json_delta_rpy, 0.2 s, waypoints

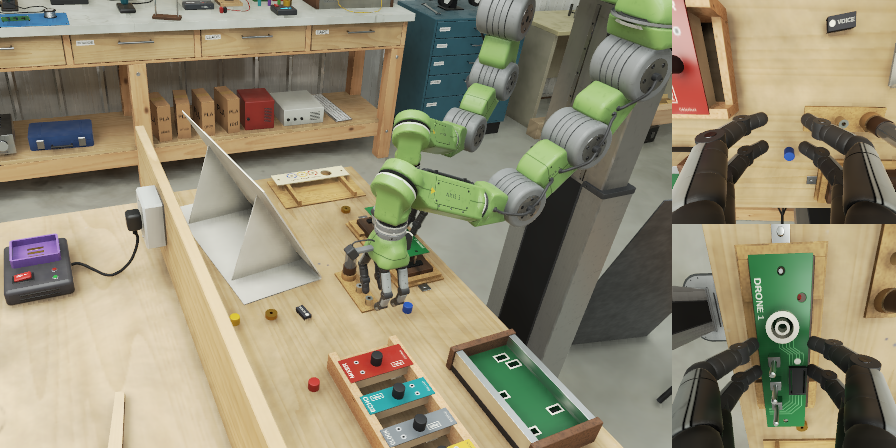R 437 9 69, -1 1 -100, 100 0 -1, 52, tips 18 -34 147, 18 33 146, -18 34 146, -18 -34 147. L 595 219 78, 0 0 -100, 0 -100 0, 36, tips 18 26 147, 18 -26 146, -18 -26 146, -18 26 146. Base. Camera 1111 998 837, -38 -75 -54, -91 41 8

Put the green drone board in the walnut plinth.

{"right": {"position": {"x": 0.5, "y": -0.3, "z": -7.7}, "rotation": {"roll": 0.0, "pitch": 0.2, "yaw": 0.0}, "grip": 0.29, "thumb": {"thumb_x": 0.0, "thumb_y": 5.5, "thumb_z": -0.8}, "index": {"index_x": 0.0, "index_y": -9.8, "index_z": -1.5}, "middle": {"middle_x": 0.0, "middle_y": -8.9, "middle_z": -1.7}, "ring": {"ring_x": 0.0, "ring_y": 9.5, "ring_z": -1.8}}, "left": {"position": {"x": 0.6, "y": 0.2, "z": -0.5}, "thumb": {"thumb_x": 0.0, "thumb_y": 0.5, "thumb_z": -0.3}, "index": {"index_x": 0.0, "index_y": -0.4, "index_z": 0.1}, "middle": {"middle_x": 0.0, "middle_y": -0.4, "middle_z": 0.1}, "ring": {"ring_x": 0.0, "ring_y": 0.3, "ring_z": 0.1}}, "base": {"forward": 0.1, "left": 0.0, "turn_left": 0.0}}
